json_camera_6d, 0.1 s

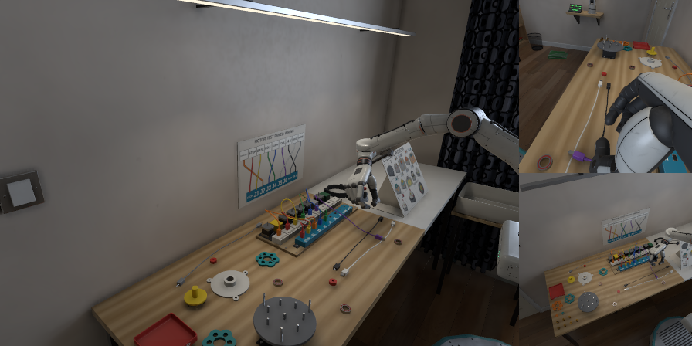R 467 148 1313, 26 96 -10, -76 15 -63, 12, tips 24 43 155, 25 91 157, 9 61 105, -15 58 94, -30 56 85. Base. Camera 717, 1 -94 -35
{"arm": {"position": [0.467, 0.148, 1.313], "rotation": [0.592, -0.239, -0.770, -0.762, 0.146, -0.631], "gripper": 0.012, "thumb": [0.024, 0.043, 0.155], "index": [0.025, 0.091, 0.157], "middle": [0.009, 0.061, 0.105], "ring": [-0.015, 0.058, 0.094], "little": [-0.030, 0.056, 0.085]}, "base": [0.000, 0.000, 0.000]}

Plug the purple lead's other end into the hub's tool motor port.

{"arm": {"position": [0.479, 0.193, 1.319], "rotation": [0.546, -0.300, -0.782, -0.758, 0.221, -0.614], "gripper": 0.012, "thumb": [0.024, 0.042, 0.155], "index": [0.025, 0.091, 0.157], "middle": [0.009, 0.061, 0.105], "ring": [-0.015, 0.058, 0.094], "little": [-0.030, 0.056, 0.084]}, "base": [0.000, 0.000, 0.000]}
